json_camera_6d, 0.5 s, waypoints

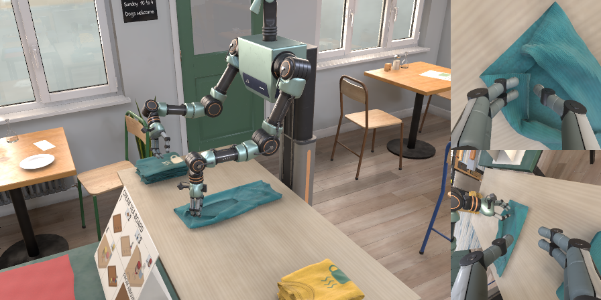R -288 12 1935, 32 90 -30, -66 44 61, 40, tips 0 -29 146, 12 28 147, -12 28 147. L -115 261 1772, 2 91 42, 24 -42 88, 24, tips 0 21 145, 12 -20 146, -12 -19 146. Base. Camera 1035, -4 -90 -43
{"right": {"position": [-0.288, 0.012, 1.935], "rotation": [-0.679, -0.009, -0.734, -0.662, 0.440, 0.607], "gripper": 0.040, "thumb": [0.000, -0.029, 0.146], "index": [0.012, 0.028, 0.147], "middle": [-0.012, 0.028, 0.147]}, "left": {"position": [-0.115, 0.261, 1.772], "rotation": [-0.972, -0.078, 0.223, 0.236, -0.417, 0.878], "gripper": 0.024, "thumb": [0.000, 0.021, 0.145], "index": [0.012, -0.020, 0.146], "middle": [-0.012, -0.019, 0.146]}, "base": [0.000, 0.000, 0.000]}

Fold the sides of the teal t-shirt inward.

{"right": {"position": [-0.287, 0.012, 1.935], "rotation": [-0.679, -0.009, -0.734, -0.662, 0.440, 0.607], "gripper": 0.040, "thumb": [0.000, -0.029, 0.146], "index": [0.012, 0.028, 0.147], "middle": [-0.012, 0.028, 0.147]}, "left": {"position": [-0.114, 0.274, 1.779], "rotation": [-0.973, -0.070, 0.220, 0.229, -0.416, 0.880], "gripper": 0.024, "thumb": [0.000, 0.021, 0.146], "index": [0.012, -0.019, 0.146], "middle": [-0.012, -0.019, 0.146]}, "base": [0.000, 0.000, 0.000]}
